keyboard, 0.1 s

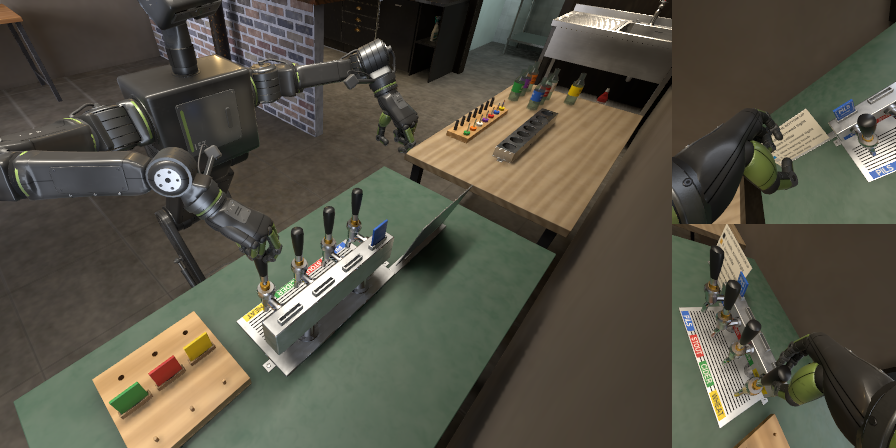R -138 506 447, 2 100 2, 99 -2 -13, 21, tips 15 29 124, 24 65 125, 6 65 125, -10 43 56, -22 41 51. L 162 451 763, -1 100 -1, -74 0 68, 17, tips 17 -24 106, 17 -70 108, 6 -43 74, -10 -40 66, -21 -40 59. Base. Camera 1590, 2 69 73, 100 -3 0

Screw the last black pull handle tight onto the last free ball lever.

R> f3 x15
